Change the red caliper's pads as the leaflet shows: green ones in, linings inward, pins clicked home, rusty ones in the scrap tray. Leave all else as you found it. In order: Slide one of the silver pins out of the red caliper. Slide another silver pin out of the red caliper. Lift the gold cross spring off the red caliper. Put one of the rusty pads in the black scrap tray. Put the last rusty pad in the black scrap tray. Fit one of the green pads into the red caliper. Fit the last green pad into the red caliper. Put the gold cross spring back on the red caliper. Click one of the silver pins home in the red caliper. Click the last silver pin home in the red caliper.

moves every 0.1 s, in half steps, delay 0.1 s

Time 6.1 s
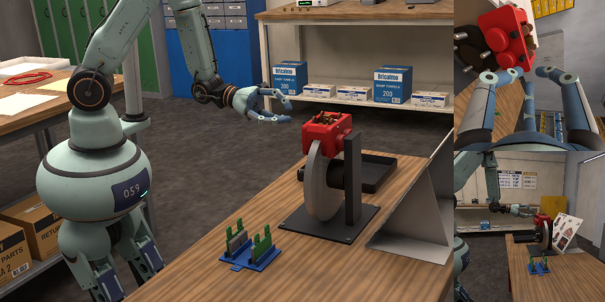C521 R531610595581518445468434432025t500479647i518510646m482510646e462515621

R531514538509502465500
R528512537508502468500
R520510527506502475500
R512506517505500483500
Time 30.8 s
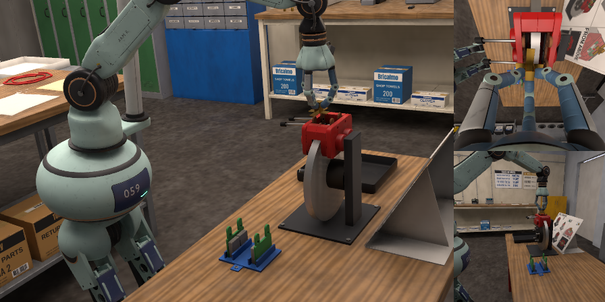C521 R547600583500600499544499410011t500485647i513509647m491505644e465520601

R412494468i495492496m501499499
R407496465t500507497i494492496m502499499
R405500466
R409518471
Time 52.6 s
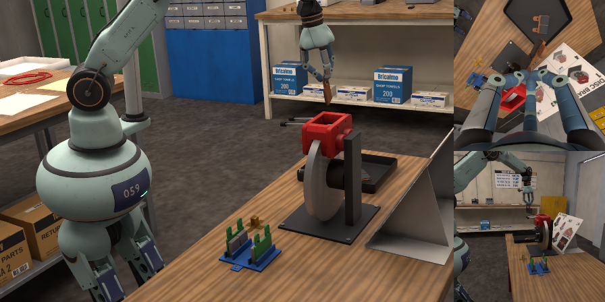C521 R562599631517599500595484472000t500491646i507505645m497506644e468520621

R524588549497476492500
R524586549497476492500
R524588549499476492500
R522586550499476492500
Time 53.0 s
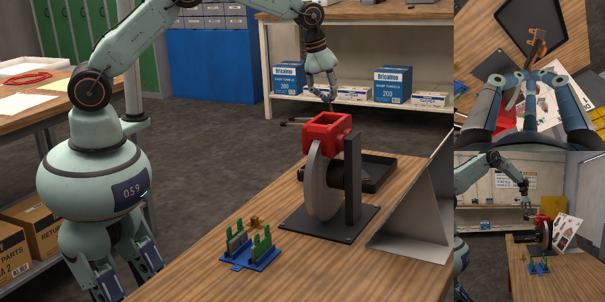C521 R567619642522598502597479490000t500491646i507505645m497506644e475529626

R522588550497476492500
R524588549497476491500
R524586549497476491500
R522580545499478492500
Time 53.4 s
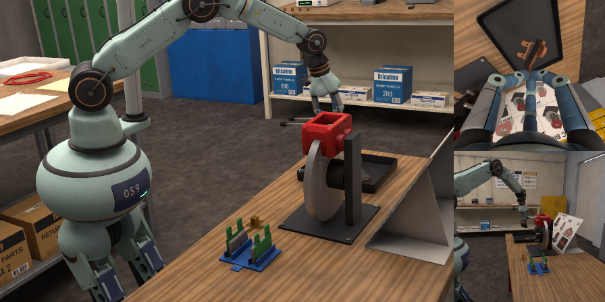C521 R572639653526596504596473508000t500491646i507505645m497506644e481541632

R518570538500480494500
R515552529498484494500
R510534517499490496500
R505518509
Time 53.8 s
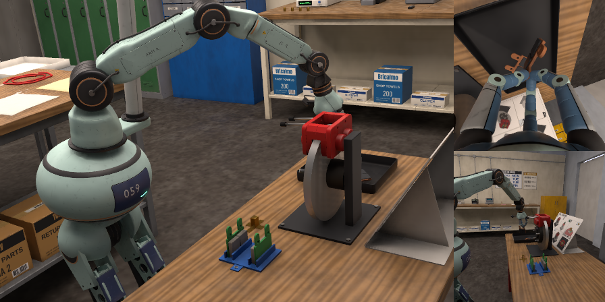C521 R576652661529595506593470522000t500491646i507505645m497506644e485551636

hold
R500500500501500497500
hold
R500498500
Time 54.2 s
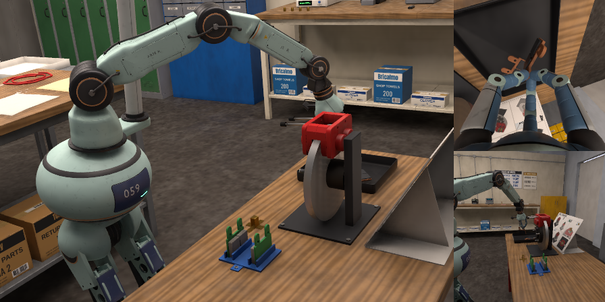C521 R577654662530595507592469523000t500491646i507505645m497506644e485552636

R500506500
R500520500
R500534500
R500538500
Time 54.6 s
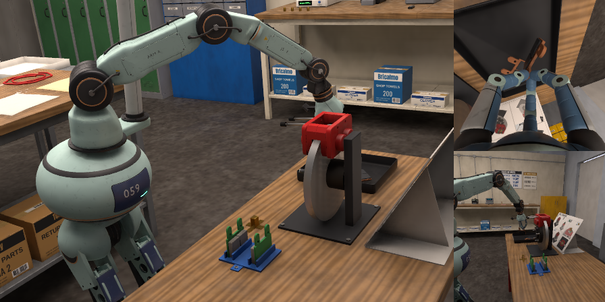C521 R577656662530595507592469523000t500491646i507505645m497506644e486553636

R500532500
R497524499
R497516499
R500510500
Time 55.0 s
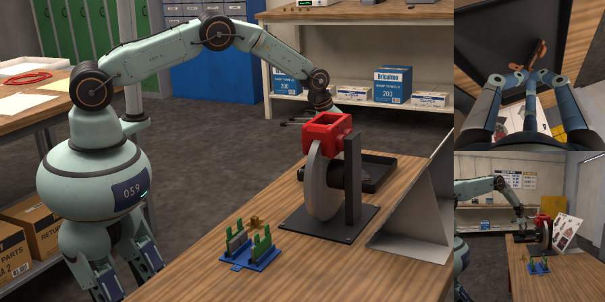C521 R577664662530595507592469523000t500491646i507505645m497506644e487558636

R500506500t500515492i483489488m515489489
Rt500499500i500499500m501500500
Rt500498500i502501500m498501500
Rt500496500i503502500m497502500
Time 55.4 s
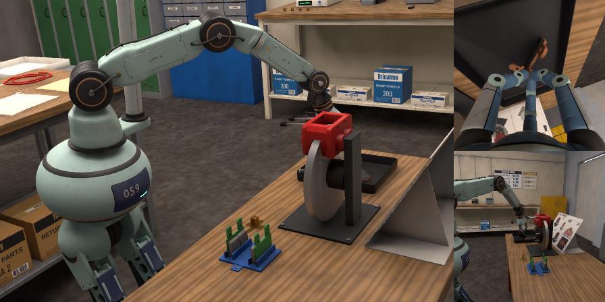C521 R577665662530595507592469523003t500489646i508506646m496506645e488559636

Rt500491500i507504500m491504501
Rt500490500i507504501m488504502
R500500500t500493500i507503501m489503502
Rt500498500
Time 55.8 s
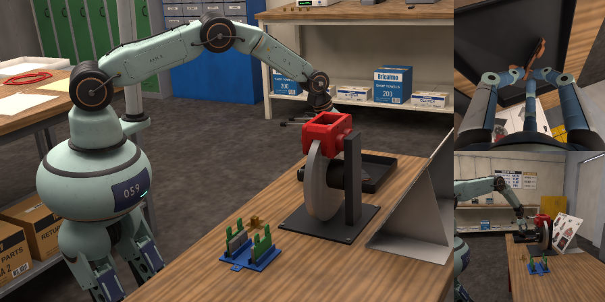C521 R577665662530595507592469523021t500479647i515509646m487510646e488559636

hold
hold
hold
hold
R495484498
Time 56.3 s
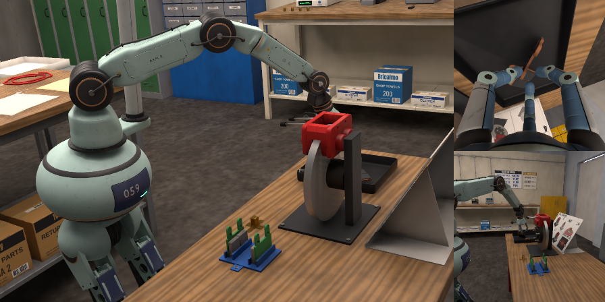C521 R577665662530595507592469523026t500478647i518510647m482511647e488559636

R485470495501500502500
R470464487501504504500
R453470476500510506500t500501500i499500500m500499500
R433478462501516508500t500505498i493496497m506496497
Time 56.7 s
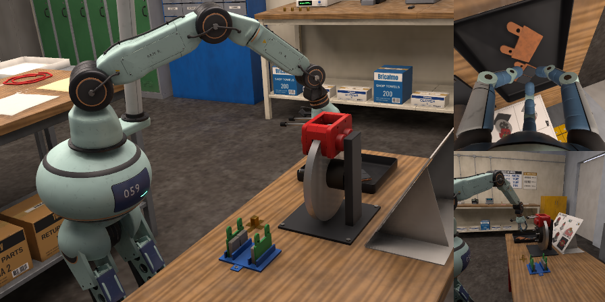C521 R572659660529595507593470520026t500479647i518510647m482511647e486552635

R417488453500520511500t500501500i499500500m500499500
R412492449500520513500t500506498i492496497m508495497
R409494448501522515500t500498501i502501501m498501501
R409494448501522515500t500504499i495497498m505497498
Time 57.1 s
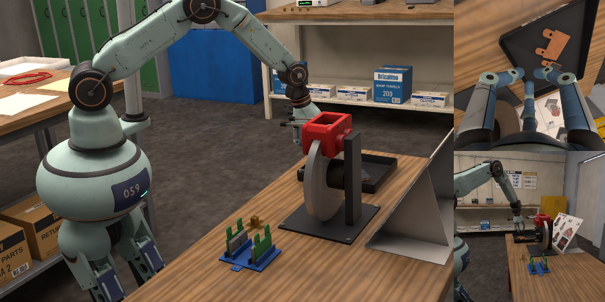C521 R551656648522598504598478504015t500483645i512508645m487507645e478534629

R408492446499522515500t500498501i504502502m496502502
R410492445499522515500
R410494443501522515500
R414494437500522513500
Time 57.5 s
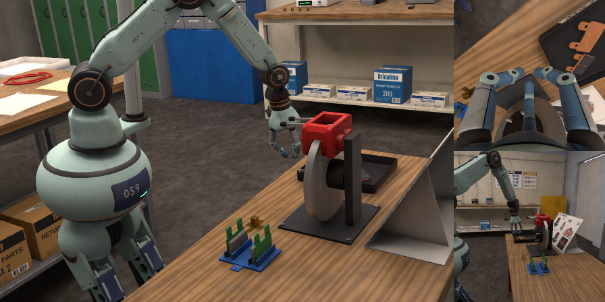C521 R530655636513599501598488487021t500481646i515509646m484509646e471524623

R420494431500522513500
R429496426500520513500
R436496417500520511500
R444496409499520509500
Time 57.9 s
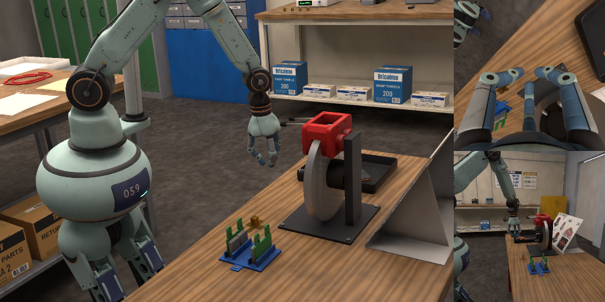C521 R516654621506600501596494474022t500481646i516509647m484509647e467519616

R453496404501518508500
R465496402500514506500
R474496397499512504500
R482498396499512503500
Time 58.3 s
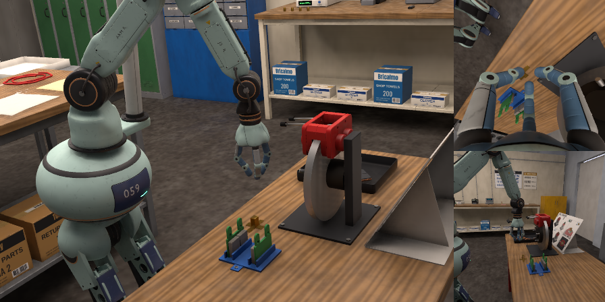C521 R506653600501600501592499462022t500481646i516509647m483509647e462516605

R490500393499512503500
R496500393498510501500
R497500395498510501500
R498498394498510501500
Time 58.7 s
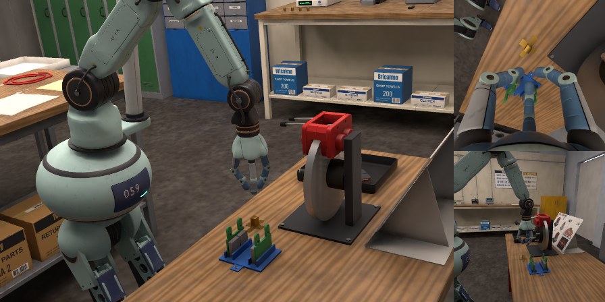C521 R504653577500600501589500454022t500481646i516509647m483509647e460517593

R498500393498508501500
R498500393498508501500
R497498397498510501500
R497500408497510499500
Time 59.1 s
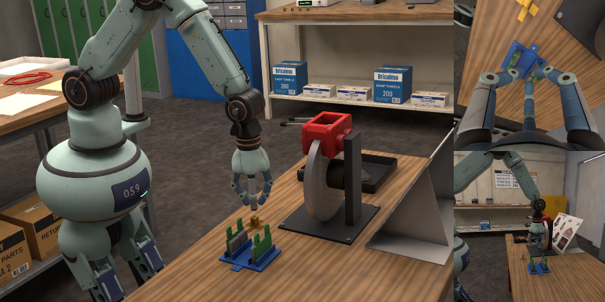C521 R503652550500600501585501447022t500481646i516509647m483509647e458522579

R497500425497506499500
R498500448498504501500
R499500468
R499500485
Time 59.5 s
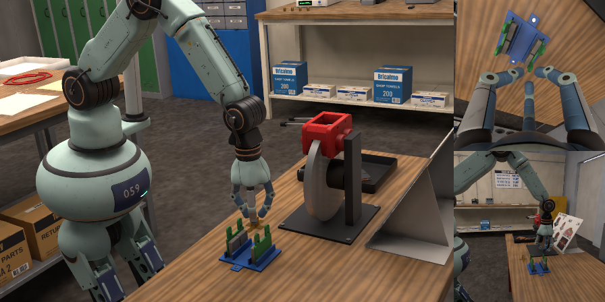C521 R503652538500600500583500444022t500481646i516509647m483509647e457526573

hold
hold
hold
R504514499
R505528496
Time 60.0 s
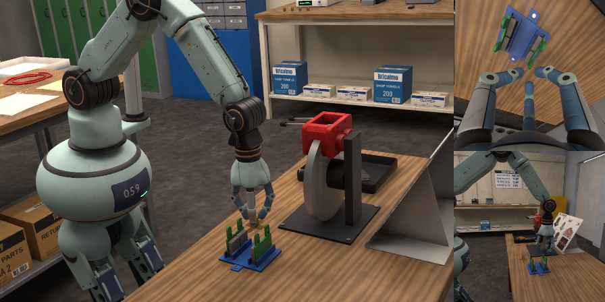C521 R503653537500600500583500444022t500481646i516509647m483509647e458526573

R505534496
R503534497
R501528497
R499522498
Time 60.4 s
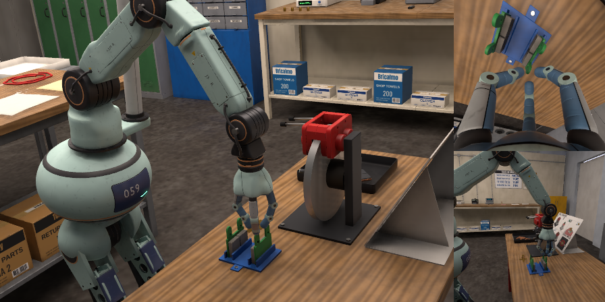C521 R504660536500600500583500444022t500481646i516509647m483509647e460531570

R500518500
R500516500
R500510500
hold
